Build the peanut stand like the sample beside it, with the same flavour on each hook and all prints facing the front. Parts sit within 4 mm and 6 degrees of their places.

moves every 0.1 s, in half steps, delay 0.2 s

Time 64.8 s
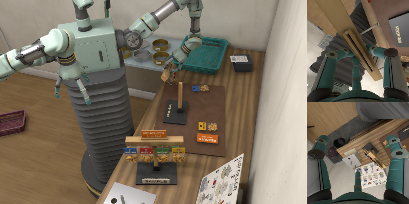C542 R411676465500600500598500520142t500418647i571541647m429541647e344638455 L505741591432573494571564471024t500531647i509488642m492488642e535628592

hold
hold
hold
hold
hold
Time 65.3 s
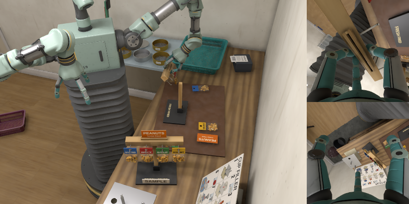C542 R411676465500600500598500520142t500418647i571541647m429541647e344638455 L505741591432573494571564471024t500531647i509488642m492488642e535628592

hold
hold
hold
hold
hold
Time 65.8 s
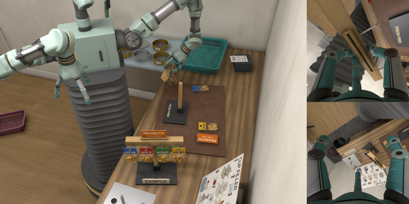C542 R411676465500600500598500520142t500418647i571541647m429541647e344638455 L505741591432573494571564471024t500531647i509488642m492488642e535628592

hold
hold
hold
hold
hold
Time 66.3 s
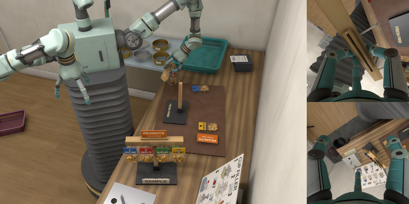C542 R411676465500600500598500520142t500418647i571541647m429541647e344638455 L505741591432573494571564471024t500531647i509488642m492488642e535628592

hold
L512482503
L533470505500498500500
L565466503
L590472499500496500500
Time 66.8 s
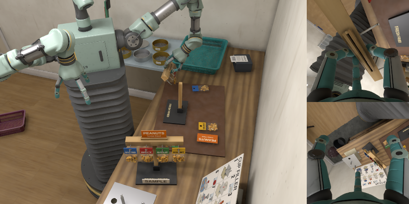C542 R411676465500600500598500520142t500418647i571541647m429541647e344638455 L505740591432573494571564471024t500531647i509488642m492488642e535628592

L613482486500494500500
L624488475500492500500
L629492461
L627494449498492498500
L622496439498492498500
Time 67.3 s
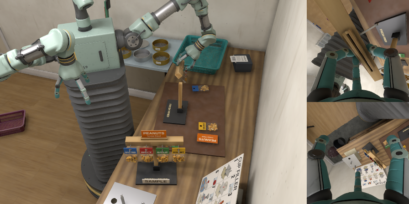C542 R411676465500600500598500520142t500418647i571541647m429541647e344638455 L526736588432573492572564474024t500531647i509488642m492488642e536628590

L618498432500492498500
L613500426500492500500
L611502422500492500500
L601508423
L587514431498494498500
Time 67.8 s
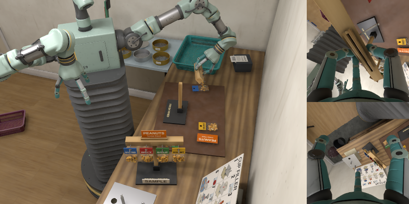C542 R411676465500600500598500520142t500418647i571541647m429541647e344638455 L552736575433573488573564478024t500531647i509488642m492488642e543639585

L563524445500494498500
L539530464500494498500
L518524480
L505514491
hold
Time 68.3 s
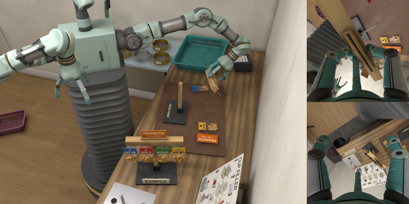C542 R411676465500600500598500520142t500418647i571541647m429541647e344638455 L567741562433573485574564480024t500531647i509488642m492488642e549655580

L498500500
hold
hold
hold
L499496494502500498500
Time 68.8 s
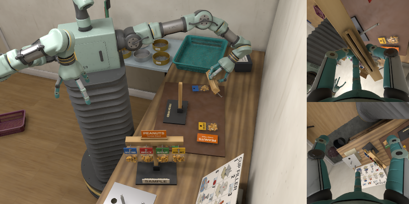C542 R411676465500600500598500520142t500418647i571541647m429541647e344638455 L568742561434573485575564481024t500531647i509488642m492488642e549659579

L501496488504502496500
L499500488
L493508495
L488518499
L482524502
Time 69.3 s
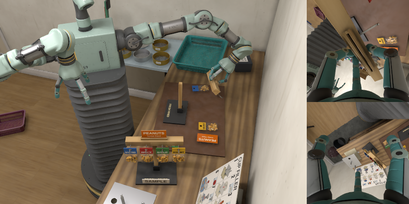C542 R411676465500600500598500520142t500418647i571541647m429541647e344638455 L569743560435575487576563481024t500531647i509488642m492488642e549659579

L474526503
L464522504
L450514505498498500500
L440508504
L430510505
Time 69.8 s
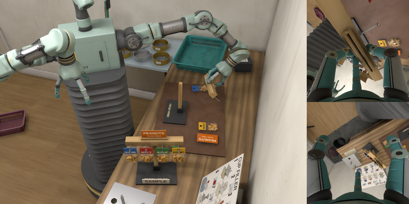C542 R411676465500600500598500520142t500418647i571541647m429541647e344638455 L565748560435575487575563481024t500531647i509488642m492488642e549659579

L424514506
L424522506
L426530505498500502500
L436538504499502506500
L446542503499502512500
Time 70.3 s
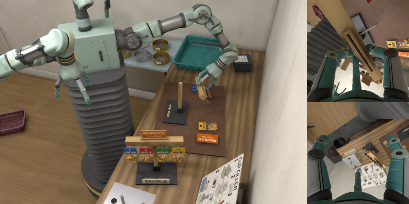C542 R411676465500600500598500520142t500418647i571541647m429541647e344638455 L550752560435574486576563481024t500531647i509488642m492488642e548652581

L462544504500504522500
L474544505501506528500
L486544503501508530500
L494542503501508530500
L496538504501508526500
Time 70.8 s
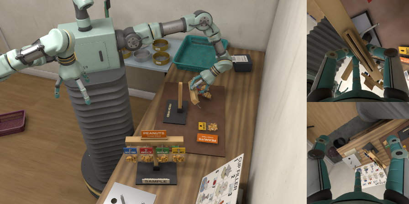C542 R411676465500600500598500520142t500418647i571541647m429541647e344638455 L542760561427567487568570479024t500531647i509488642m492488642e549660580

L494532505500506522500
L494524503500502516500
L494516503501500512500
L494510503501500506500
L496508502
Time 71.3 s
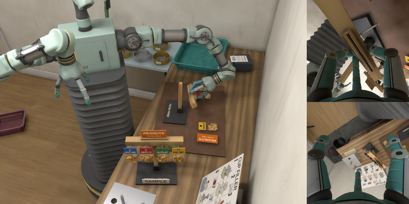C542 R411676465500600500598500520142t500418647i571541647m429541647e344638455 L541768562415553491553581477024t500531647i509488642m492488642e550679578

L494504503
L492502501
L488500501
L484498502
L480496504
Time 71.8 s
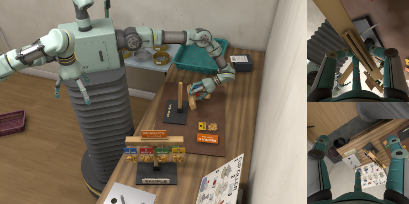C542 R411676465500600500598500520142t500418647i571541647m429541647e344638455 L540770562414550491551583477024t500531647i509488641m492488642e550683577

L478492502
L476484502500500496500
L476476502499498492500
L476462502499496488500
L476454502498496484500
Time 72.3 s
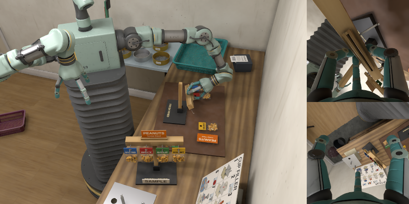C542 R411676465500600500598500520142t500418647i571541647m429541647e344638455 L536769562414551491552583477024t500531647i509488641m492488641e550680578

L482458502499496486500
L488472501
hold
hold
hold
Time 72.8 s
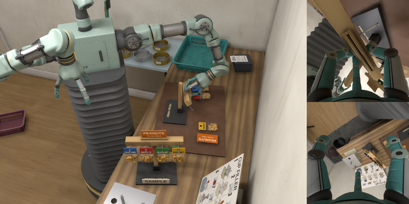C542 R411676465500600500598500520142t500418647i571541647m429541647e344638455 L533763562419558489559578478024t500531647i509488641m492488641e550666579

hold
hold
hold
L516480476
L535468450
L554468416
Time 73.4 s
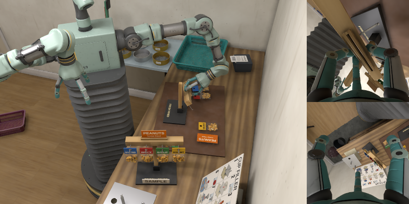C542 R411676465500600500598500520142t500418647i571541647m429541647e344638455 L533763562419558489559578478024t500531647i509488641m492488641e550666579

L562478393
L560492379494492505500
L558500376491484509500
L550506382486474518500
L543506391486466522500
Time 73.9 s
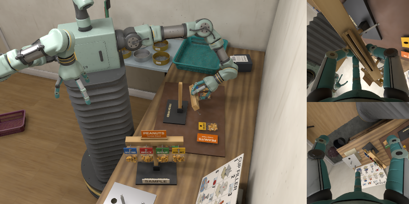C542 R411676465500600500598500520142t500418647i571541647m429541647e344638455 L543759545419558488559578478024t500531647i509488641m492488641e551672577

L535508406486460524500
L528506421490458525500
L524506435496456524500
L521504446500456522500
L518504456504454520500
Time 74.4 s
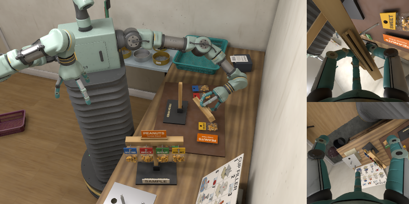C542 R411676465500600500598500520142t500418647i571541647m429541647e344638455 L553761523417544465552584484024t500531647i509488641m492488641e549694569

L516502464506454519500
L513500473508452517500
L512498479510452517500
L513498485512452515500
L513496489513452513500
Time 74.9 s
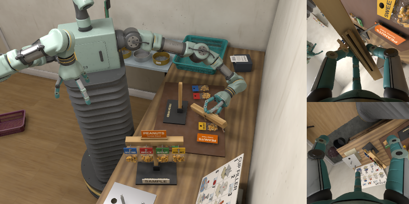C542 R411676465500600500598500520142t500418647i571541647m429541647e344638455 L557762513425534443542591499024t500531647i509488641m492488641e547701569

L514496495513452511500
L512494499513452509500
L512494503513452507500
L513494507513452505500
L511494511512450503500
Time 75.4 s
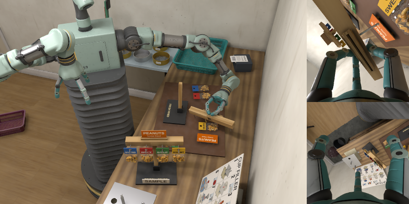C542 R411676465500600500598500520142t500418647i571541647m429541647e344638455 L561762509447533422529594521024t500531647i509488641m492488641e549690576

L511494513512450501500
L512494517512450499500
L512494519512450497500
L512494523509450493500
L513496525509450491500
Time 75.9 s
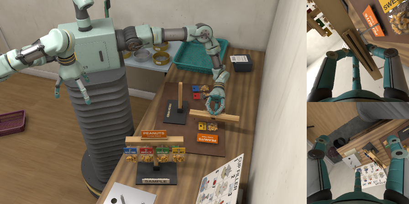C542 R411676465500600500598500520142t500418647i571541647m429541647e344638455 L565762510476540412517592536024t500531647i509488641m492488641e551675577

L513498527507450489500
L511498527507452487500
L509502527505452485500
L509504527504454483500
L507508525504460483500
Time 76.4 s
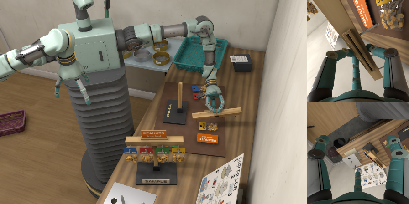C542 R411676465500600500598500520142t500418647i571541647m429541647e344638455 L568762515509545411508588546024t500531647i509488641m492488641e551666575

L504508520503468486500
L501504514503478490500
L499502508501488494500
hold
L496498502500498498500
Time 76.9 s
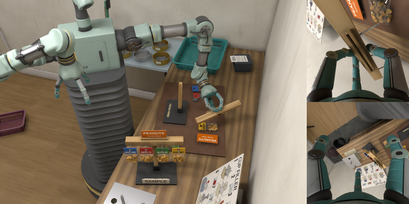C542 R411676465500600500598500520142t500418647i571541647m429541647e344638455 L571764519537545419504587550024t500531647i509488641m492488641e551667576

hold
hold
hold
L498504504498498498500
L499512508498496498500
